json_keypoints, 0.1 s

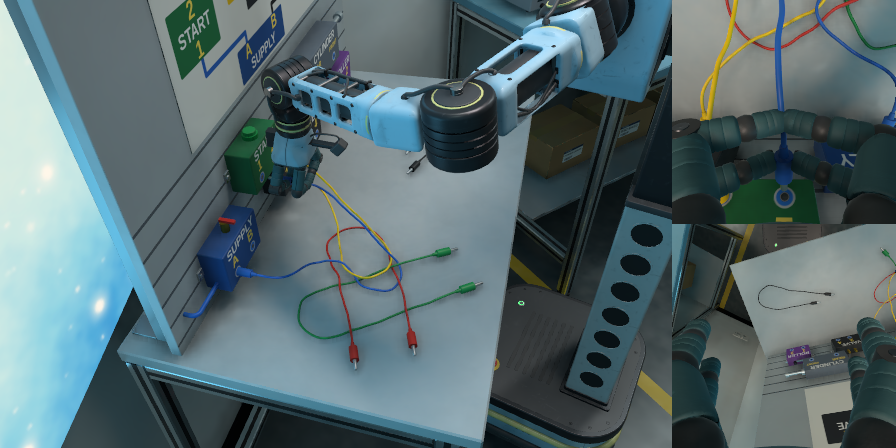R 279 -59 610, 0 0 -100, 0 100 0, 112, tips 19 -66 131, 19 66 131, -19 66 131, -19 -66 131. L 446 459 145, 6 1 -100, -24 97 -1, 0, tips 19 4 105, 19 -5 105, -19 -12 107, -19 11 106. Base. Camera -96 1108 835, 43 -59 -68, -85 -53 -7
{"right": {"points": [279.5, -58.6, 730.2, 279.2, -124.6, 610.3, 279.2, 7.1, 610.1], "thumb": [18.6, -65.8, 131.2], "index": [18.6, 65.7, 131.2], "middle": [-18.6, 65.7, 131.2], "ring": [-18.6, -65.7, 131.2]}, "left": {"points": [439.6, 458.1, 264.5, 444.0, 468.7, 144.7, 448.8, 449.3, 144.8], "thumb": [18.8, 4.5, 105.3], "index": [18.6, -4.8, 105.5], "middle": [-18.6, -11.7, 106.7], "ring": [-18.6, 11.5, 106.3]}, "base": [0.0, 0.0, 0.000]}

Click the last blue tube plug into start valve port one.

{"right": {"points": [279.4, -58.7, 730.2, 279.0, -124.8, 610.3, 279.1, 6.9, 610.1]}, "left": {"points": [448.6, 460.2, 264.5, 453.3, 471.0, 144.7, 458.0, 451.5, 144.8], "thumb": [18.9, -9.1, 92.1], "index": [18.6, 15.0, 84.0], "middle": [-18.6, 11.3, 82.7], "ring": [-18.6, -11.2, 82.6]}, "base": [0.2, 0.1, -0.001]}
